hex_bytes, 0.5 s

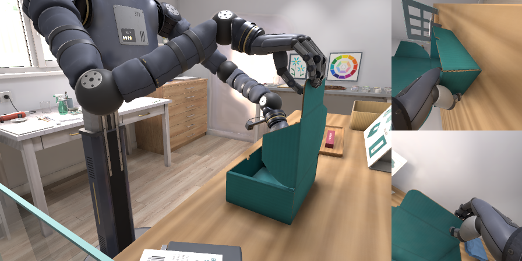R 228 57 499, 40 87 -29, 70 -49 -51, 19, tips 15 29 124, 21 64 125, 4 62 126, -12 64 122, -27 69 110. L 282 322 655, 52 80 -31, 55 -4 83, 3, tips 13 -39 122, 22 -57 124, 3 -58 124, -12 -59 121, -27 -59 110. Base. Camera 1195, 0 29 96, 100 2 0

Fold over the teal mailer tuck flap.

8007A87E0704802800F8080384D80180079D8027FF7C07FE8007898027FE77C801800800800800800800FFF800800800800800800800800800800800800800800800800800800
